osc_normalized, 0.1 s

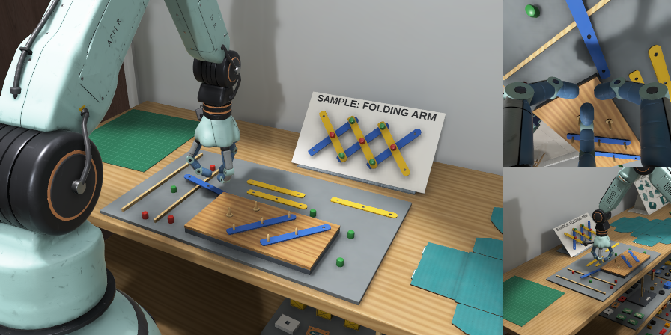R 469 76 74, -1 5 -100, 46 -89 -5, 21, tips 0 -19 133, 16 9 133, -16 9 133. Base. Camera -335 -472 618, 76 44 -47, 49 -87 -1

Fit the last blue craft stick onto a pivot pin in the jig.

[0.025, 0.023, 0.012, 0.000, 0.000, 0.154, 0.50, 0.000, 0.000, 0.000, 0.000, 0.000, 0.000, 0.000, 0.000, 0.000, 0.000, 0.000, 0.000]
